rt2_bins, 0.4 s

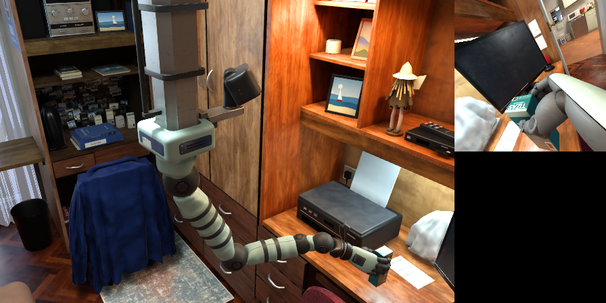R 591 -398 185, 90 -13 -42, -14 -99 0, 35, tips 15 21 124, 23 70 125, 5 71 125, -13 71 122, -32 66 109. Base. Camera -547 -896 1146, 57 70 -43, 77 -63 0

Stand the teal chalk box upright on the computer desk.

0 153 115 99 129 129 124 202 128 128 128 128 128 128 128 128 128 128 128 128 128 128 128 128 128 128
